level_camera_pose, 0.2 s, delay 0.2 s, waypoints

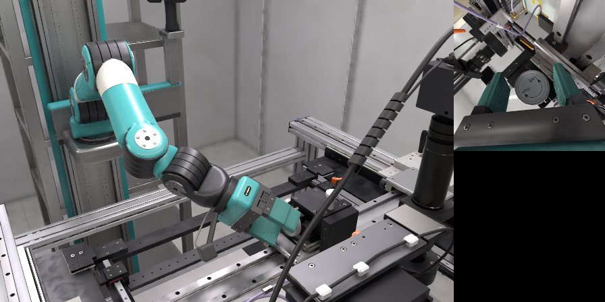R 89 440 564, 86 48 -18, -33 79 51, 66. Camera 1726, 0 46 89, 100 1 0
R522610391586548482467579551066

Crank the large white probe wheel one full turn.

R522610391595518475487597520062
